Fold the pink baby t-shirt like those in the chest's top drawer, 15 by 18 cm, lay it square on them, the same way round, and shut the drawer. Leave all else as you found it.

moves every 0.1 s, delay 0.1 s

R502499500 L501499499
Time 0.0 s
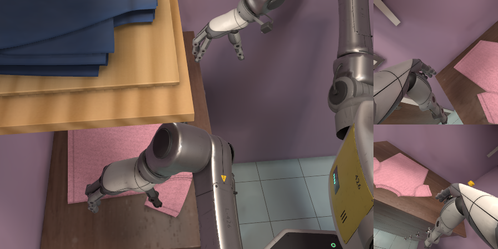C550 R525704482500600500400500505104t509490633i525612635m507613635r489613631e618663534 L471694364500600500600500495104t509510633i525388635m506387635r489387631e526677285

L499503502500504500500t501496501i500504501m500504500r500504500
L494508506500511501500t501493501i500507501m500507500r500507500
L491512508500515501500t502490500i500510500m500510500r500510500
L490513508500516501500t502490500i500510500m500511500r500511500
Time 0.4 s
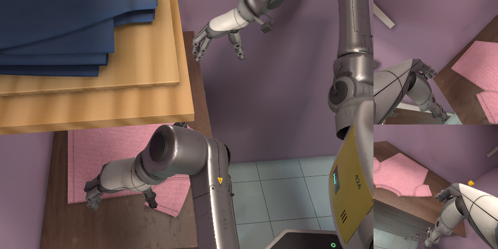C550 R525704482500600500400500505104t509490633i525612635m507613635r489613631e618663534 L469696366500600499599500485095t510505634i525394636m506393635r489392631e526679285

R502499499 L490512508500516501500t502490500i500510500m500511500r500511500
L491512508499516501500t502490500i500510500m500511500r500511500
L491513508499516501500t502490500i500510500m500511500r500511500
L491513509500516501500t502490500i500510500m500511500r500511500
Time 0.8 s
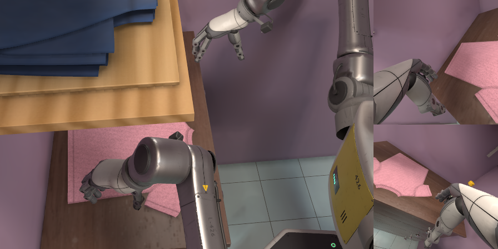C550 R525704482500600500400500505104t509490633i525612635m507613635r489613631e618663534 L465702370499600498593501462069t512492634i525407636m506406635r489406631e524684285

L490513509500516501500t502490500i500510500m500511500r500511500
L490512508500516501500t502490500i500510500m500511500r500511500
L491513508500517501500t501491500i500511499m500510500r500506500
L491512508500517501500t501492500i500506499m500505500r500505500
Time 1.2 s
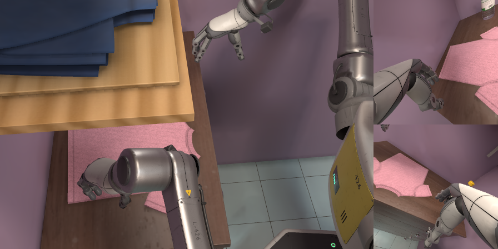C550 R525704482500600500400500505104t509490633i525612635m507613635r489613631e618663534 L460708375497600498581501441044t514480634i525419636m506420635r489420631e522689287

L490513508500516501500t500498500i500504500m500503500r500504500
L490512509500516501500t500497500
L491512509500516501500i500502500m500502500
L491513509500516501500t501490498i500506499m500504499
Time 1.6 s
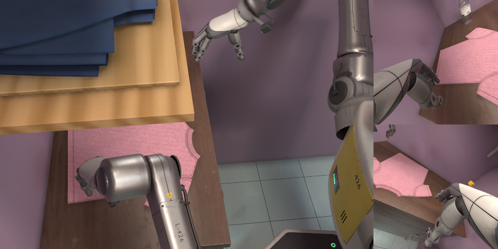C550 R525704482500600500400500505104t509490633i525612635m507613635r489613631e618663534 L455713379496600498564501423034t514475634i525425636m506425635r489425631e519694290

L491513508500516501500t500501500i500501500m500501500
L491512508500516501500t500501500i500499500m500499500
L490512508500516501500e493505516
L490512509500516501500
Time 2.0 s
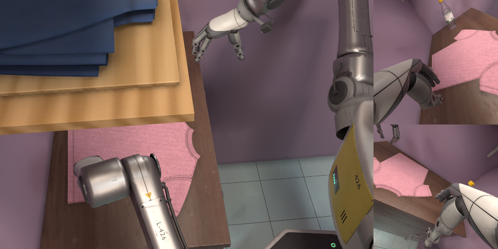C550 R525704482500600500400500505104t509490633i525612635m507613635r489613631e618663534 L451719383494600499544501410030t515473634i525426635m506426635r489425631e516698295

L494508506500511501500
L498503502500505501500
hold
hold
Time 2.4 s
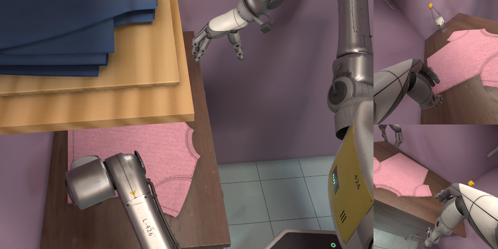C550 R524704482500600500400500505104t509490633i525612635m507613635r489613631e618663534 L448722385493600499531501405031t515473634i525426635m506425635r489425631e514699300

hold
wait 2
L502499498
hold
hold
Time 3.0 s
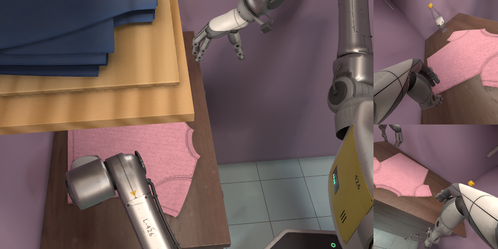C550 R525704482500600500400500505104t509490633i525612635m507613635r489613631e618663534 L448722385493600499531501405031t515473634i525426635m506425635r489425631e515699300

hold
hold
R502500498499501500500
R503501495495503499500
R504502491490505498500e498503502
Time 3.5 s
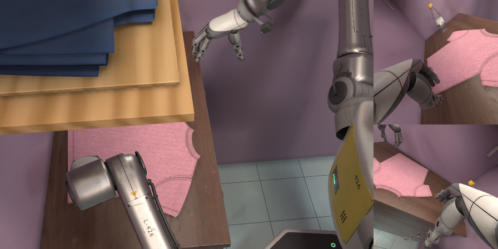C550 R525704481501600499400501506104t509490633i525612635m507613635r489613631e618663533 L449722385493600499531501405031t515473634i525426635m506425635r489425631e515699300

R505503486485508497500e498504503
R506503482481510495500e497506504
R506503478476513493500e496509505 L501499499
R506502474472516490500e495512506
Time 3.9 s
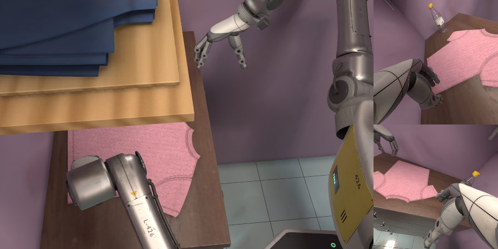C550 R526705474505597475402509517104t509490633i525612635m507613635r489613631e618665535 L449722385493600499531501405031t515473634i525426635m506425635r489425631e515699300

R506499472469519487500e493514507
R506497470465521483500e491517508
R505493468463523480500e489518508
R503491468462525475500e488520509
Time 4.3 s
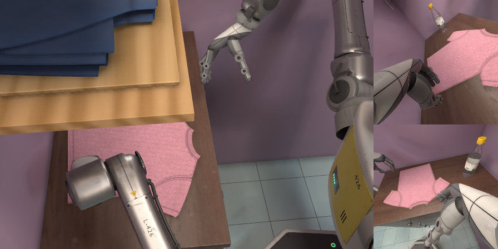C550 R528704460509572431415542533104t509490633i525612635m507613635r489613631e616670537 L448722385493600499531501405031t515473634i525426635m506425635r489425631e515699300

R501489470461526470500e484521509
R498486472460527465500e482522508
R496485474461527460500e480521506
R494487476463526454500e478520505
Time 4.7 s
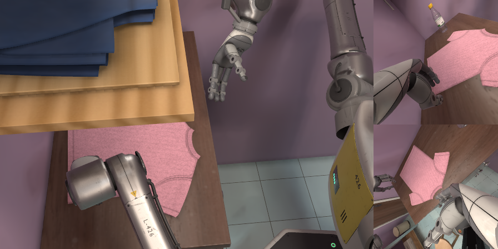C550 R527697446497521402459589521104t509490633i525612635m507613635r489613631e611677540 L448722385493600499531501405031t515473634i525426635m506425635r489425631e515699300

R492489478465524450500e476519504
R490491479467522446500e474518503
R489495481470520443500e473516501
R490499481473517440500e473515500
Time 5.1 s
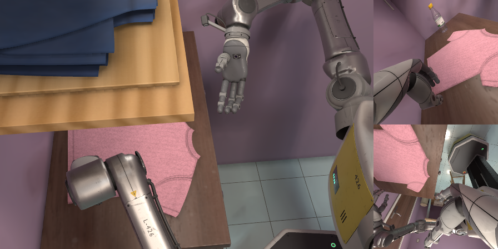C550 R521691438463488408532591475104t509490633i525612635m506613635r489613631e602684542 L448722385493600499531501405031t515473634i525426635m506425635r489425631e515699300

R491502481477514438500e473512499
R492504481480511438500e473511498
R493507481483509439500e473509496
R495509481485507441500e475506495
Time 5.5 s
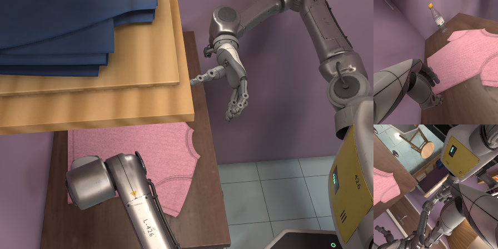C550 R516693431440507420579522443104t509490633i525612635m506613635r489613631e591688541 L448722385493600499531501405031t515473634i525426635m506425635r489425631e515699300

R497509481488505443500e476504494
R498508482490503446500e477503494
R498508482492502449500e477502493
R499507484494502454500e480501493
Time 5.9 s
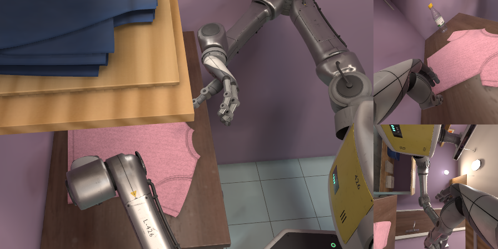C550 R514699423455540420562449440104t509490633i525612635m506613635r489613631e582690539 L448722385493600499531501405031t515473634i525426635m506425635r489425631e515699300

R500507485495501459500e483501494
R500506487496501464500e485500494
R500505489497501470500e487499494
R500503492498500476500
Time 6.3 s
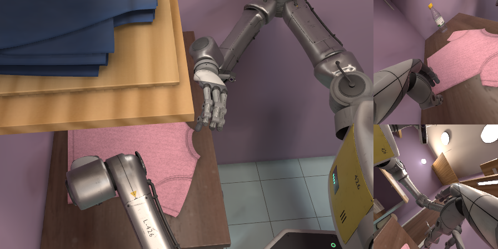C550 R515702418482553417521420444104t509490633i525612635m506613635r489613631e575690536 L448722385493600499531501405031t515473634i525426635m506425635r489425631e515699300

R501502494499500483500
R501501496499501489500
R501500497
R501500498500500499500
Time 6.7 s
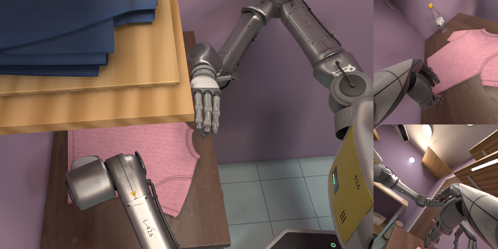C550 R515704416494554416501416445104t509490633i525612635m506613635r489613631e572689535 L448722385493600499531501405031t515473634i525426635m506425635r489425631e515699300

hold
R501499499
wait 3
R502498498
hold
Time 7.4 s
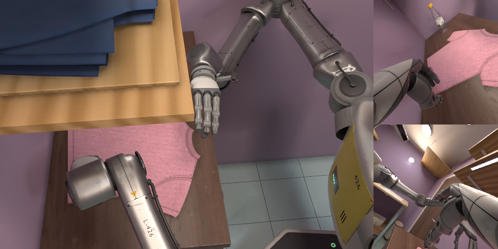C550 R515704415495555416501416445104t509490633i525612635m506613635r489613631e572690535 L448722385493600499531501405031t515473634i525426635m506425635r489425631e515699300

R502499499
hold
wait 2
R498498497500501500500
R492497493501503500500
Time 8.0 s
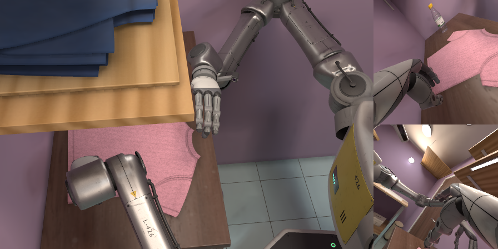C550 R515704415495555416502416445104t509490633i525612635m506613635r489613631e572690535 L448722385493600499531501405031t515473634i525426635m506425635r489425631e515699300

R482495488501506501500e486500494
R473493483502510501500e481500491
R466492479503513500500e476501487
R462493475505514499500e471503484
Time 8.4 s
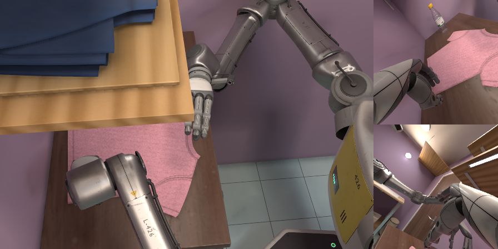C550 R507702411488556418497417444104t509490633i525612635m506613635r489613631e567689533 L448722385493600499531501405031t515473634i525426635m506425635r489425631e515699300

R460495472508515498500e467503480
R462498469511515497500e464503476
R468504467514514495500e463504473
R477508467517511494500e463503470
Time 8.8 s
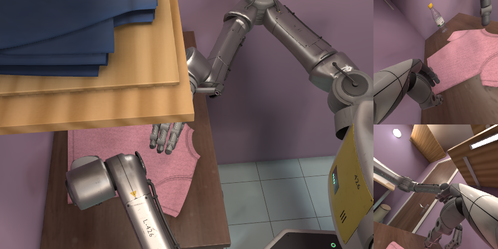C550 R490701400475565428482424437104t509490633i525612635m506613635r489613631e554689525 L448722385493600499531501405031t515473634i525426635m506425635r489425631e515699300

R491513467520507493500e464504468
R503516469522503492500e466503466
R514518472524498491500e468499463
R525517476525494491500e471497462
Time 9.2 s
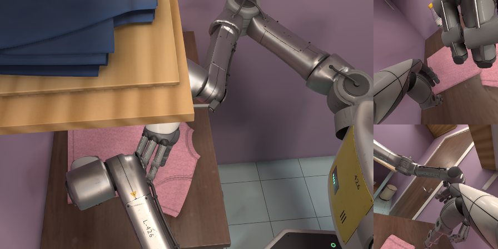C550 R484707388477584451468446422104t509490633i525612635m506613635r489613631e540689512 L448722385493600499531501405031t515473634i525426635m506425635r489425631e515699300

R532515481524491491500e475497464
R534512487522489492500e479497467
R534509492519488494500e483497470
R530505495516489495500e487497476
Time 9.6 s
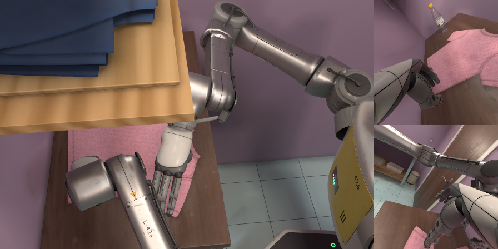C550 R497715381493598481474480406104t509490633i525612635m506613635r489613631e530688497 L448722385493600499531501405031t515473634i525426635m506425635r489425631e515699300

R523503498512491496500e490499480
R515501499508494498500e494499488
R508500500504497499500e497500494
hold
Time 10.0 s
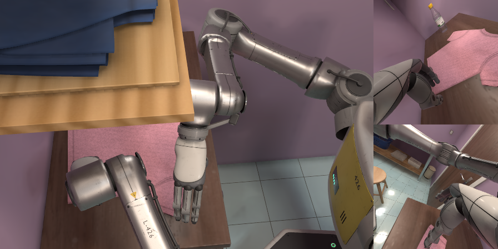C550 R507717380500600499486499401104t509490633i525612635m506613635r489613631e526687490 L448722385493600499531501405031t515473634i525426635m506425635r489425631e515699300

hold
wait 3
R501499501
hold
hold
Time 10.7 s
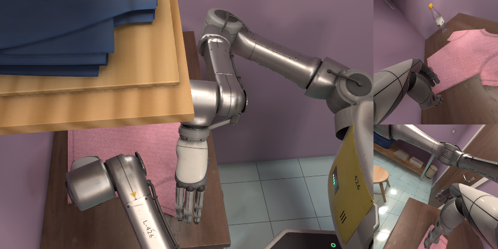C550 R507717380500600500487500401104t509490633i525612635m506613635r489613631e525687489 L448722385493600499531501405031t515473634i525426635m506425635r489425631e515699300

hold
R501500500 B504499500
B514495500
B525490500
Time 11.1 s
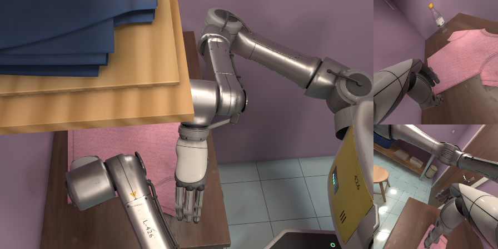C550 R506717381500600500487500401104t509490633i525612635m506613635r489613631e525687489 L448722385493600499531502405031t515473634i525426635m506425635r489425631e514699300

B533487500
B535487500
B529490500
B517494500
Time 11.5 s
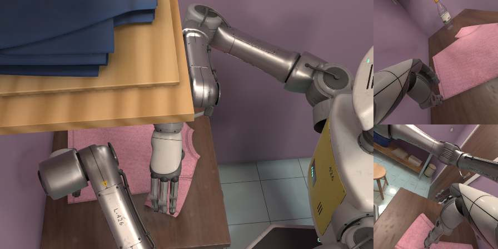C550 R492718387501600500487500401104t509490633i525612635m506613635r489613631e513687495 L433723391494600499531501405031t515473634i525426635m506425635r489425631e502699306

hold
hold
hold
hold
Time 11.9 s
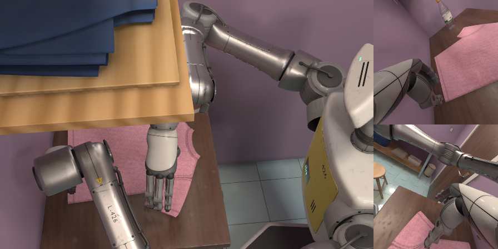C550 R491717387500600500487500401104t509490633i525612635m506613635r489613631e509686497 L433721392493600499531502405031t515473634i525426635m506425635r489425631e498699307

hold
hold
hold
hold
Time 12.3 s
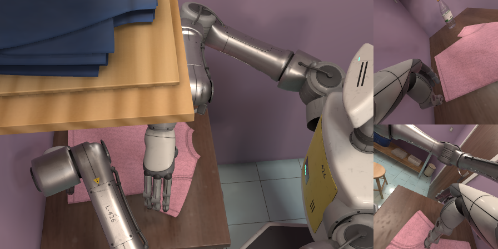C550 R490718388500600500487500401104t509490633i525612635m506613635r489613631e509687496 L431722392493600499531501405031t515473634i525426635m506425635r489425631e498699307

hold
hold
R501503500500501500500t500501500i500498500m500498500r500498500 L501502500
R502505499t501505501i500495501m500495500r500495500 L501503500
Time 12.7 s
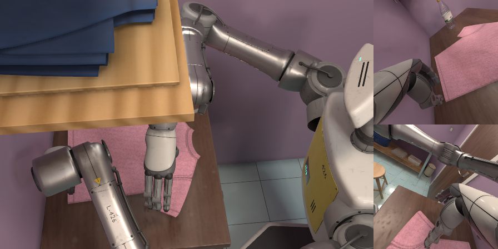C550 R490717388500600500487500401104t509490633i525612635m506613635r489613631e509687496 L432722392493600499531501405031t515473634i525426635m506425635r489425631e498699307

R502506499500501500500t501508500i500492500m500492500r500492500 L501504499
R502506499500502500500t502510500i500491500m500490500r500490500 L501505499500501499500
R502507499t502510500i500490500m500489500r500489500 L501505499
R501507499500502500500t502510500i500490500m500489500r500489500 L501505500
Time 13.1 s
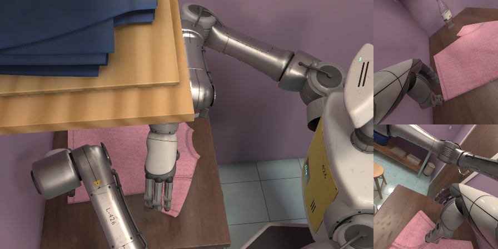C550 R491720387500600500485500401086t510500634i525602635m506603635r489603631e508688497 L432725391494600499531501405031t515473634i525426635m506425635r489425631e498700307

R502507500t502510500i500489500m500489500r500489500 L502504500
R502506500500501500500t502511500i500489500m500489500r500489500 L502504500500500499500
R502506499500502501500t502511500i500489500m500489500r500489500 L501504499
R502507499t502511501i500489500m500489500r500489500 L501505500
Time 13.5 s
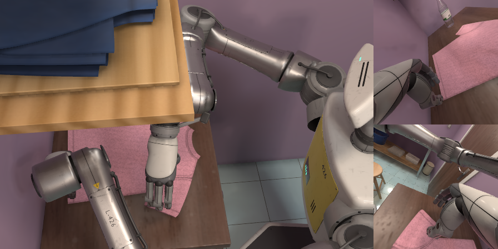C550 R491723387500600500482500402060t512512634i525588636m506589635r489589631e508690497 L432727391495600499531501405031t515473634i525426635m506425635r489425631e498701307

R502507499500502500500t502510501i500493500m500489500r500490500 L501504500500501500500
R502506499t501507500i500495500m500495500r500495500 L501504500
R501506499500501500500t500502500i500496500m500496500r500497500 L501504499500500499500
R501507499500501500500t500501500i500498500m500499500 L501505499500500499500
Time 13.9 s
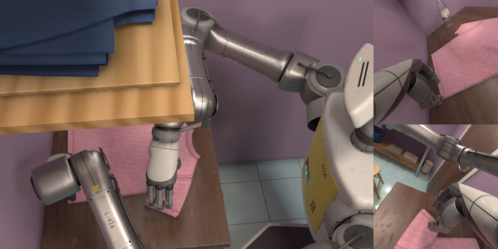C550 R491727386500600500480500402039t514524634i525579636m506578635r489579631e508691497 L432729391495600499530501405031t515473634i525426635m506425635r489425631e498703307

R502507499500502500500t500507498i500495499m500497499 L501505499
R502507499t500501500i500499500m500499500 L501505500
R502506500500502501500 L502504499500501499500
R502506500m500501501 L502504499
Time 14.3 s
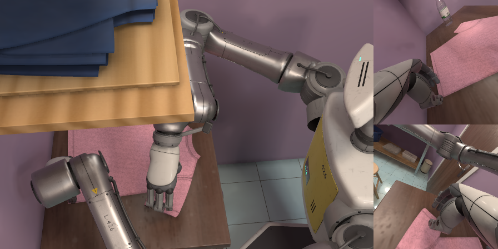C550 R491730386500600500478500402033t515527634i525575635m506576635r489578631e508693497 L432731391496600499530500404031t515473634i525426635m506425635r489425631e498704306

R502506499500502500500t500499500m500501500 L501504500
R502507499 L501504500
R501507499500502500500 L501504499
R502507499 L501505499500500499500
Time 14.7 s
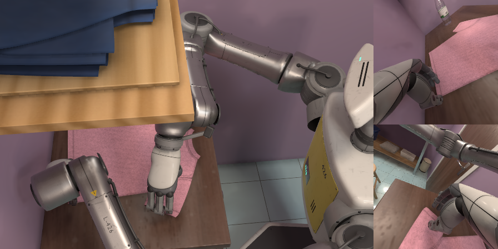C550 R491733386500600500475500403036t514525634i525576636m506577635r489578631e507695497 L432734391497600499529500404031t515473634i525426635m506425635r489425631e498705306

R502506499 L501505500500501499500
R502506499499501500500 L501504500
L501502500
R501501500500501500500
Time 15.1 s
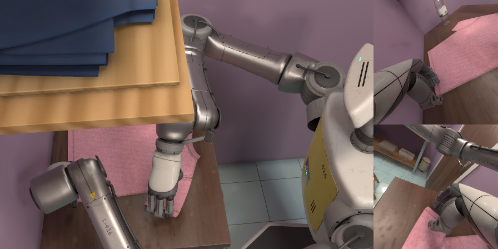C550 R492736385500600500474500404036t514525634i525576636m506577635r489578631e507697497 L431736390498600499528500404031t515473634i525426635m506425635r489425631e498707306

hold
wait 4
L502499501
hold
hold
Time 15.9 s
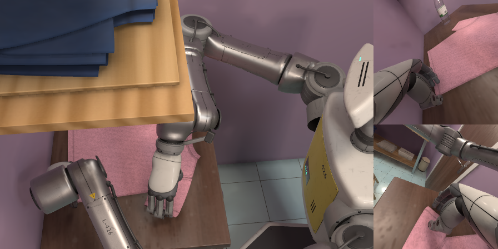C550 R492736385500600500473500404036t514525634i525576636m506577635r489578631e507697497 L432736390498600499528500404031t515473634i525426635m506425635r489425631e498707306

hold
R501500501 L501500500
R502503502 L501503500
R502505503 L501505500
R502506503 L501504501
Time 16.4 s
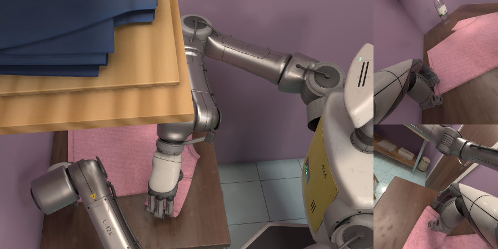C550 R492737386500600500473500404036t514525634i525576636m506577635r489578631e507698497 L432737390498600499528500404031t515473634i525426635m506425635r489425631e498707306

R502505502
R502504501 L502500500
R501503501
L501500500
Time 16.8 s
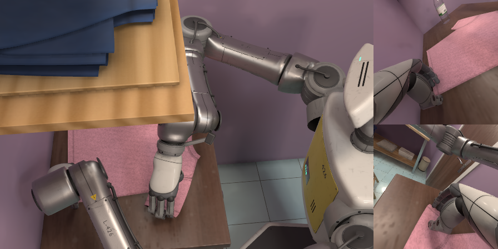C550 R492739386500600500473500404035t514525634i525576636m506577635r489578631e507699498 L432738391498600499528500404031t515473634i525426635m506425635r489425631e498708306

R501502500 L501501500
hold
L501500500
Ri500501500 L500501500
hold
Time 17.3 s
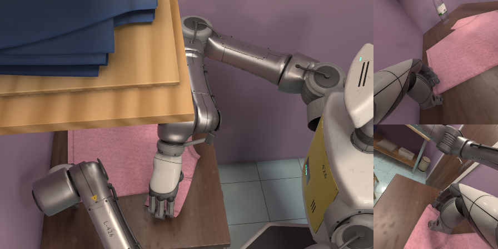C550 R492739386500600500473500404035t514525634i525576635m506577635r489578631e507699498 L432739391498600499528500404031t515473634i525426635m506425635r489425631e498708306

L501501500
L501502500
Rt500499501 Li500499501
hold
Rm500499501
Ri501501500m500499500
hold
Li500498500
R501502501t501504500i500497500m500496500r500496500 Lt500498500i500504500m500503500r500503500
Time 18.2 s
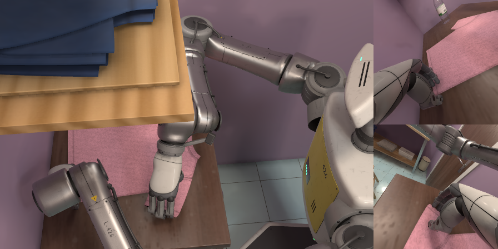C550 R492739386500600500473500404035t514525634i525577635m506576635r489578631e507699498 L432739391498600500528501404031t515473634i525426636m506425635r489425631e498709306

R502502502t501506500i499495500m500495500r500495500 L500502501t501496500i500505500m500504500r500505500
R502502503m500495500r500495500 L500502502m500504500r500505500
R502502503t501506500i500495500m500495500r500495500 L500502502i500506500m500504501r500505500
R502502502t501505500i500495500m500495500r500495500 L501502502t500497501i500506500m500504501r500505500
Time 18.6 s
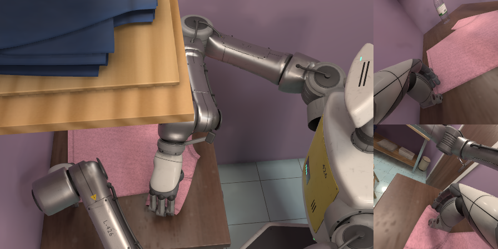C550 R492739387500600500473500404026t515530635i525572635m506571635r489573631e508699498 L431739391498600500528501404023t515469634i525430636m506429635r489430631e498709307

R502502502t501505500i500495500m500495500r500495500 L501502502i500506500m500505500r500505500
R502502502t501505500i500495500m500495500r500495500 L500502502t501497501i500506500m500506500r500505500
R502503503t501505500i500495500m500495500r500495500 L500502502t501495500i500506500m500506500r500505500
R502503503t501505500i500495500m500495500r500495500 L501502502t501494500i500506500m500505500r500505500
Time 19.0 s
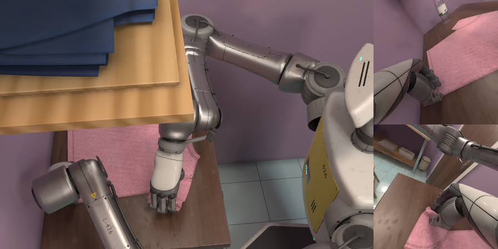C550 R493739388500600500473500404015t516535635i525566635m506565635r489566631e508699499 L431739392498600500528500404014t516467635i525437636m506436636r489436631e497709308

R502502503t501505500i500495500m500495500r500495500 L501502502t501494500i500507500m500506500r500505500
Rt501505500i500495500m500495500r500495500 L500503502t501494500i500506500m500505500r500505500
R502503502t501505500i500495500m500495500r500495500 Lt501494500i500507499m500505500r500505500
R502503502t501506500i500494500m500495500r500495500 L500502501t501494500m500506500r500505500
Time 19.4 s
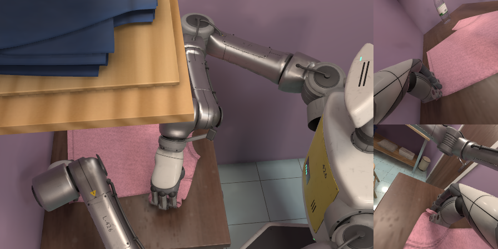C550 R493739389500600500473500404004t517540635i525561636m506559636r489560631e509699501 L431739394498600500528500404000t517460635i525445636m506443636r489442632e497708309

Rt501506500i500494500m500494500r500495500 L501502500t501493500i500504499m500505500r500505500
R501503500t501506499i500493499m500494499r500494500 L501503500t501492499m500505499r500504500
R501503500t501505499i499496499m500497499r500495500 Lt501492498i499504499m500502499
Rt502514496i498492497m500495497 Lt502484494i497508497m500504498
